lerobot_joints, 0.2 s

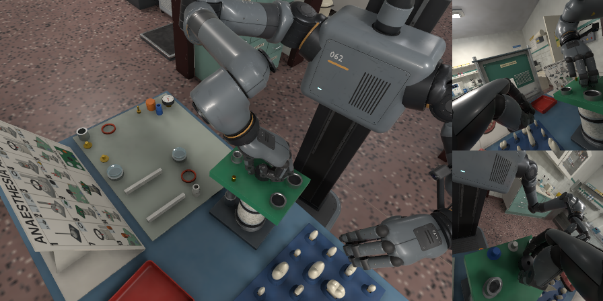R joints 90 56 -65 95 134 -82 -61, 504 -30 231, -1 -1 -100, -53 85 0, 30, tips 16 24 124, 26 71 125, 6 71 124, -13 40 66. L joints 11 43 7 135 66 -68 22, 530 178 235, 23 -53 -82, -84 32 -44, 0, tips 16 -38 123, 24 -49 124, 6 -50 124, -13 -51 121. Torso joints 610. Base. Camera 849 101 723, -53 -35 -77, -62 78 7
{"right_j1.pos": 90.0, "right_j2.pos": 55.5, "right_j3.pos": -64.9, "right_j4.pos": 95.2, "right_j5.pos": 134.1, "right_j6.pos": -82.4, "right_j7.pos": -60.7, "right_grip.pos": 31, "right_thumb_x.pos": 16.4, "right_thumb_y.pos": 24.2, "right_thumb_z.pos": 123.5, "right_index_x.pos": 25.7, "right_index_y.pos": 70.8, "right_index_z.pos": 124.7, "right_middle_x.pos": 5.6, "right_middle_y.pos": 70.6, "right_middle_z.pos": 124.5, "right_ring_x.pos": -13.1, "right_ring_y.pos": 40.0, "right_ring_z.pos": 65.6, "left_j1.pos": 11.4, "left_j2.pos": 42.6, "left_j3.pos": 7.3, "left_j4.pos": 135.4, "left_j5.pos": 66.0, "left_j6.pos": -67.8, "left_j7.pos": 22.3, "left_grip.pos": 0, "left_thumb_x.pos": 15.7, "left_thumb_y.pos": -38.1, "left_thumb_z.pos": 123.2, "left_index_x.pos": 23.6, "left_index_y.pos": -49.0, "left_index_z.pos": 124.4, "left_middle_x.pos": 5.6, "left_middle_y.pos": -50.1, "left_middle_z.pos": 124.0, "left_ring_x.pos": -13.0, "left_ring_y.pos": -51.5, "left_ring_z.pos": 121.0, "t1.pos": 610.1, "forward.pos": 0.0, "left.pos": 0.0, "turn_left.pos": 0.0}

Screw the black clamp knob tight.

{"right_j1.pos": 92.0, "right_j2.pos": 65.9, "right_j3.pos": -69.6, "right_j4.pos": 109.2, "right_j5.pos": 127.2, "right_j6.pos": -63.8, "right_j7.pos": -35.4, "right_grip.pos": 15, "right_thumb_x.pos": 17.4, "right_thumb_y.pos": 35.2, "right_thumb_z.pos": 121.5, "right_index_x.pos": 25.7, "right_index_y.pos": 64.8, "right_index_z.pos": 123.7, "right_middle_x.pos": 5.6, "right_middle_y.pos": 64.7, "right_middle_z.pos": 122.8, "right_ring_x.pos": -13.1, "right_ring_y.pos": 40.0, "right_ring_z.pos": 62.6, "left_j1.pos": 11.4, "left_j2.pos": 42.6, "left_j3.pos": 7.3, "left_j4.pos": 135.4, "left_j5.pos": 66.0, "left_j6.pos": -67.7, "left_j7.pos": 22.3, "left_grip.pos": 0, "left_thumb_x.pos": 15.8, "left_thumb_y.pos": -41.2, "left_thumb_z.pos": 122.4, "left_index_x.pos": 23.6, "left_index_y.pos": -51.9, "left_index_z.pos": 124.3, "left_middle_x.pos": 5.6, "left_middle_y.pos": -49.9, "left_middle_z.pos": 123.3, "left_ring_x.pos": -13.5, "left_ring_y.pos": -52.1, "left_ring_z.pos": 121.1, "t1.pos": 610.5, "forward.pos": 0.0, "left.pos": -0.1, "turn_left.pos": 0.0}
